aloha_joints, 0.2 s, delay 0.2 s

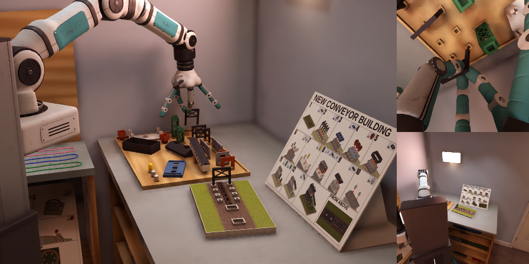R joints 4 61 57 2 57 -53, 784 -42 109, 8 2 -100, 66 75 7, 5, tips 0 -10 146, 102 -33 138, 6 8 147, -7 9 146, -103 -33 138. Torso joints 763. Base. Camera -912 -1141 661, 81 50 -30, 52 -85 -2
[0.068, 1.062, 0.998, 0.027, 0.998, -0.934, 0.03, 0.000, -0.010, 0.146, 0.102, -0.033, 0.138, 0.006, 0.008, 0.147, -0.007, 0.009, 0.146, -0.103, -0.033, 0.138, 0.763, 0.000, 0.000, 0.000]

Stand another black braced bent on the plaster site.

[0.166, 0.807, 1.359, 0.010, 0.897, -0.992, 0.00, 0.000, -0.007, 0.145, 0.102, -0.033, 0.138, 0.004, 0.005, 0.145, -0.004, 0.006, 0.145, -0.106, -0.034, 0.135, 0.763, 0.000, 0.000, 0.000]
